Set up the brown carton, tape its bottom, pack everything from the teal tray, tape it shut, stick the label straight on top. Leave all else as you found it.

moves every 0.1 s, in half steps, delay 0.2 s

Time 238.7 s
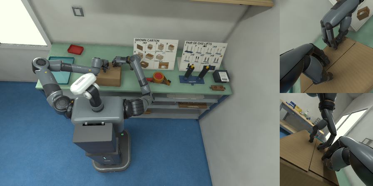C560 R461772469450586505414450509000t515546621i524553625m506553625r487552621e535771390 L441770459500600499483499401027t516476624i525433624m506432624r486432621e357698399

R569460506t500468503i503529500m500525500r497531500 L500492508501498501500t501518499i502475499m500481499r499484500
R579454505501502499500t501470501i502523500m500526499r498523499 L504496510t500519499i502478498m500480498
R572466501501508493500i502518499m500518499 L503502506500498500500t500517499i501489499m500482499
R558486498500516489500r500505499 Lt500511499i500503501m500487499
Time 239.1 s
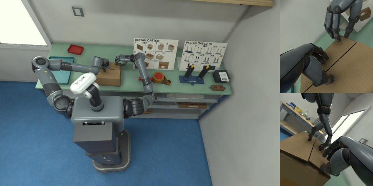C560 R474765470450587506414450509040t516518624i526576626m506575625r485579622e541768389 L441768461500600500484500401062t517490623i528409624m506415623r484416621e358696399

R545502494501524484500t500497500m500503500 Lt500502501m500496501r500499500
R535512490504528482500 L499508499t500483501i499513501m500508501
R531514488503530480500 Lt501467499i498520500m500514501
R531516488503530480500 Lt502457494i498525499m500516500
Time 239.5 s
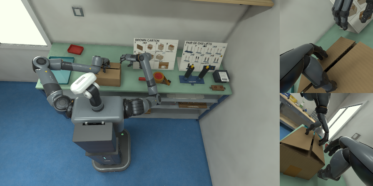C560 R486764468465592516411461526057t517510624i527584625m506583625r484584621e549767383 L441767461500600500485500401071t517496623i528409624m506408624r484414621e358696399

R531516491503530480500 Li498521499m500512500
R531516491503530480500 Lt501488498i499509500m500506500
R532516490503532480500 Lt499509503i500498501m500499501
R531516488504532482500 Lt498519505i501493501m500496501
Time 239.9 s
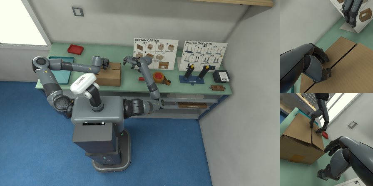C560 R494768466484596524415474546057t517510624i527584625m506583625r484584621e555768374 L441768461500600500485500401018t519461619i526429624m506422624r484414621e358696399

R530518490504530482500 Lt498521504i501490501m500495501
R531518491503530480500e505506477 L499508499t499517502i501491500m500496500
R532518493503530480500 L497516500t500512501i501493500m500497500
R531518491503530480500 L497522500t500509501i501495500m500498500
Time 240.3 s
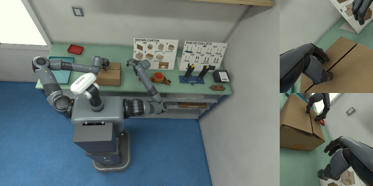C560 R501771464502596528424483563057t517510624i527584625m506583625r484584621e557768368 L441768461500600500485500401043t517479623i526422625m506417625r484414621e358696399

R532518493503530480500 L499526499t500508501i500495501m500498500
R531518494503530480500 L499526499
R531520494501530479500 Lt500506500i500495500
R531518494501530479500
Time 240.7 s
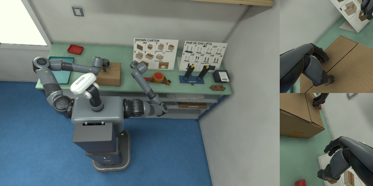C560 R509775462522594527439492579057t517510624i527584625m506583625r484584621e558769364 L441770461500600500485500401052t517486624i527419625m506415625r484414621e358697399

R531518494503530480500
R531518494503530480500 Lt500505500
R531520494504530479500 Lt500505500
R532518495504532479500
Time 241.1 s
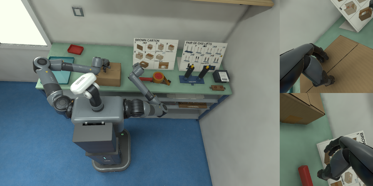C560 R518779460545587520461499592057t517510624i527584625m506583625r484584621e558769364 L441770461500600500485500401054t517486624i527417624m506415624r484414621e358697399

R532520495503532480500
R532520495503530480500
R531518494503530480500
R530518495501530482500
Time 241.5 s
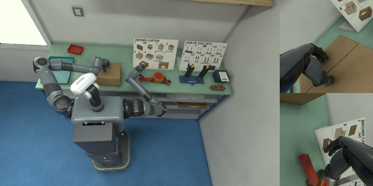C560 R525782458560580512481500598057t517510624i527584625m506583625r484584621e557770365 L441770461500600500485500401054t517486623i527417624m506415624r484414621e358697399

R525516497501524484500
R521512498501518487500
R513508498500510492500 Lt500505500
hold
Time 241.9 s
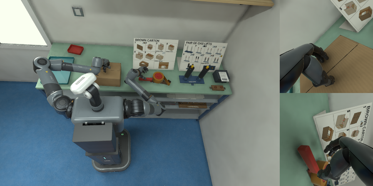C560 R531785456570572501500500600057t517510624i527584625m506583625r484584621e555771368 L441770461500600500485500401054t517487623i527417624m506415624r484414621e358697399

hold
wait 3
R499502504
hold
hold
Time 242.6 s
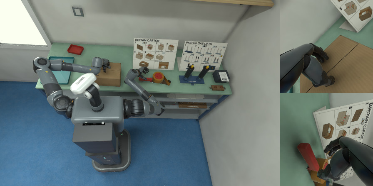C560 R532785456571571499501500600057t517510624i527584625m506583625r484584621e555771368 L441770461500600500485500401054t517487623i527417624m506415624r484414621e358697399

hold
R503516500500502500500t500506500i500496500m500495500r500495500
R506532500500504500500
R506546500500504500500i500496500m500495500r500495500
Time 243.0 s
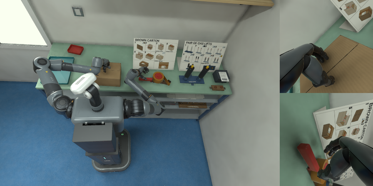C560 R532787456571571499502500600055t517511624i527583625m506583625r484583621e555771368 L441770461500600500485500401054t517487623i527417624m506415624r484414621e358697399

R506554500t500504500i500495500m500495500r500495500
R503550500500502500500t500504500i500495500m500495500r500495500
R501538501i499494500m500495500r500495500
R500520503t500504500i499494500m500495500r500495500
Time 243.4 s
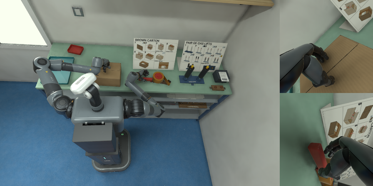C560 R533797456571571497504500600043t517517624i526577625m506576625r485576621e554773365 L441770461500600500485500401054t517487623i527417624m506415624r484414621e358697399

Rt500504500i499493500m500495500r500495500
R499502501t500504500i499493500m500495500r500495500
Rt500504500i499493500m500495500r500495500
Rt500504500i499493500m500495500r500495500
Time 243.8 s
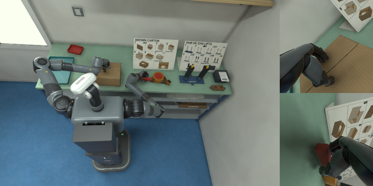C560 R533800456571571497504499600031t517521624i526569625m506570625r485570621e553774364 L441770461500600500485500401054t517487623i527417624m506415624r484414621e358697399

Rt500505500i499493500m500495500r500495500
Rt500505500i499493500m500495500r500495500
Rt500505500i500498499m500495500r500495500
Rt499500500m500494500r500495500
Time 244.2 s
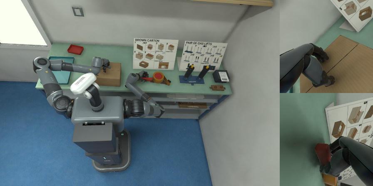C560 R533800456571571497504499600020t517526624i525562626m506564625r486564621e553774364 L441770461500600500485500401054t517487623i527417624m506415624r484414621e358697399

Rt500507498i499493498m500498499r501494500
Rt502520494i499485496m500495497r500498499
Rt504533488i498480493m500493496r500496498
R501498501t505537485i498479491m500491496r500495498
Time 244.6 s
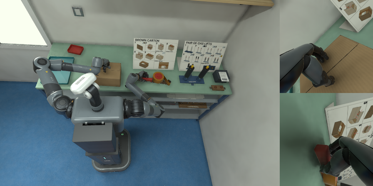C560 R533800456571571497504500600018t517526624i525559625m506561625r486561621e553774364 L441770461500600500485500401054t517487623i527417624m506415624r484414621e358697399

R504480501499500499500r500496499
R510458501498502493500i498479491
R516440501497504489500r500495498e510482524
R520426503497504486500m500489495
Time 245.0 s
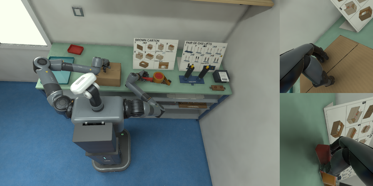C560 R534795456572569497504500600016t515528623i525559625m506562625r486561621e554773365 L441770461500600500485500401054t517487623i527417624m506415624r484414621e358697399

R525422503497502483500
R533424501496502482500
R538430501497502486500t510534486m500486493r500499500
R538434501498500493500
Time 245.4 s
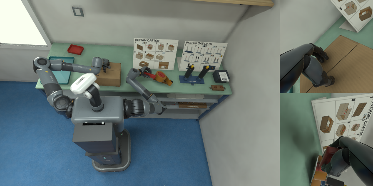C560 R540779456579560494506503600016t513529623i525558625m506564626r487557619e557768370 L441770461500600500485500401054t517487623i527417624m506415624r484414621e358697399

R537440500500500506500
R535444501502498518500
R534448502502498527500
R533450501502498530500e506494494
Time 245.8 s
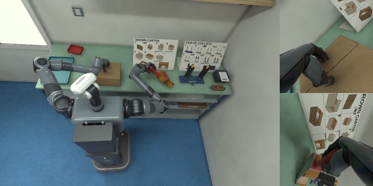C560 R549765456576564494505503600016t515528623i525559625m506563625r487556619e561764369 L441770461500600500485500401054t517487623i527417624m506415624r484414621e358697399

R531452500502498533500e503498497
R531454500503500534500e497502503
R528460500502500533500
R527464501502498533500
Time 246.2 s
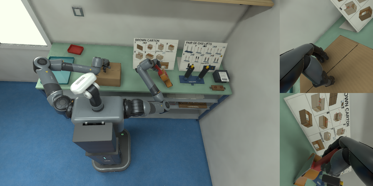C560 R555756456557582496503503600016t515528623i525559625m506563625r487556619e561764369 L441770461500600500485500401054t517487623i527417624m506415624r484414621e358697399

R527468501502500533500
R524470501502500533500
R520470503499496530500t508534486i498478490r500499500e502488516
R513464501499490527500e517474511
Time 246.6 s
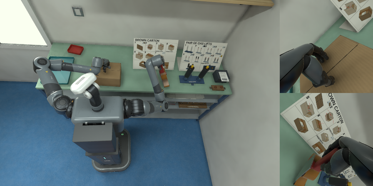C560 R560749456533594497502503600016t516528623i525559625m506562625r487556619e559765372 L441770461500600500485500401054t517487623i527417624m506415624r484414621e358697399

R503458500499482524500e523466508
R494454500499478518500e523462508
R492458503500478514500e524462504
R493470502500482511500i498477490m500490495r500499500e523468500
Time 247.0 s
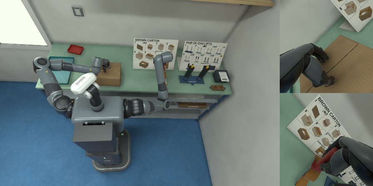C560 R561740456514599498487504599016t518528623i525560625m506561625r487555619e563758374 L441770461500600500485500401055t517488623i527417624m506415624r484414621e358697399

R496482501e513482498
R499492501499498501500e503492503
R499498501e500498500
Re501500499
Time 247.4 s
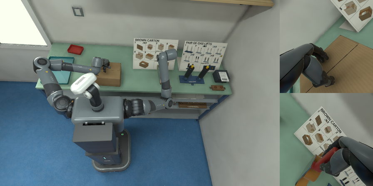C560 R560737456510600498480503598016t518528623i525560625m506561625r487554619e566754374 L441770461500600500485500401055t517488623i527417624m506415624r484414621e358697399

hold
hold
R477480503501492501500e513478496
R456462505501484504500e525456494 L497516497
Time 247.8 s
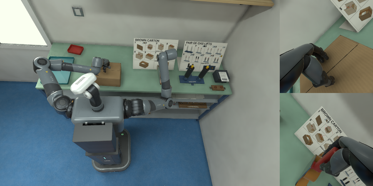C560 R559737456509600498480504598016t518528623i525560626m506561625r487554619e566754374 L441770461500600500485500401055t517488623i527417624m506416624r484414621e358697399

R438446504503478506500e531438497
R425438505503474508500e531426497
R418432507503472508500e520424511
R418432507503472508500t504534486i498476489r500499500e500446531
